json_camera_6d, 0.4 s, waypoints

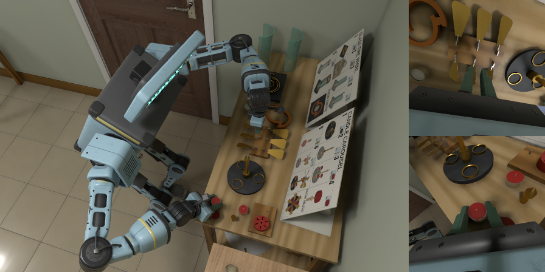R 46 262 1375, 66 -8 75, 61 63 -47, 37. L 232 -29 1455, 11 57 82, -31 80 -51, 15. Base. Camera 1311, -7 -55 -83
{"right": {"position": [0.046, 0.262, 1.375], "rotation": [0.435, -0.769, -0.468, 0.611, 0.634, -0.474], "gripper": 0.037}, "left": {"position": [0.232, -0.029, 1.455], "rotation": [0.945, 0.193, -0.265, -0.308, 0.802, -0.512], "gripper": 0.015}, "base": [0.000, 0.000, 0.000]}

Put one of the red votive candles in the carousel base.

{"right": {"position": [0.074, 0.217, 1.360], "rotation": [0.482, -0.718, -0.503, 0.510, 0.696, -0.505], "gripper": 0.034}, "left": {"position": [0.231, -0.029, 1.456], "rotation": [0.945, 0.193, -0.265, -0.308, 0.802, -0.512], "gripper": 0.015}, "base": [0.000, 0.000, 0.000]}
